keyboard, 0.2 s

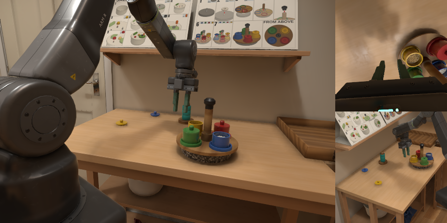R 55 183 746, -6 99 -12, 88 -1 -48, 32. Base. Camera 1168, 1 25 97, 100 -3 0

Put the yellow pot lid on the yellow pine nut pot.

> a40 f9 w24
